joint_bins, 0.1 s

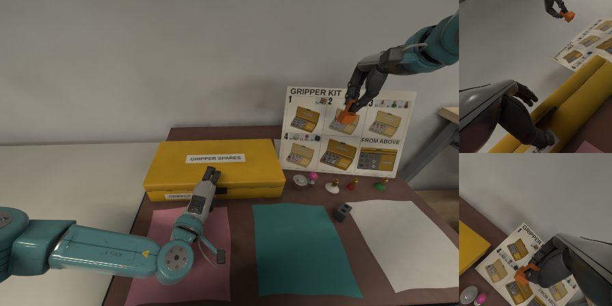R joints 123 82 -82 122 71 -88 53, 477 -401 312, 16 -5 -99, 95 -28 17, 10, tips 14 33 124, 19 56 126, 3 58 125. L joints 81 17 -117 113 -34 -79 111, 497 -58 74, 70 -36 -62, -55 29 -79, 70, tips 15 -4 124, 21 -89 125, 4 -89 126. Torso joints 253. Base. Head -14 41. Camera 172 -21 496, 73 -19 -66, -25 -97 0

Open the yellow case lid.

128 128 128 128 128 128 128 0 128 128 128 128 128 128 128 128 128 128 128 129 126 128 129 129 185 128 128 128 128 128 128 128 128 128 128 128 128 128 128 128
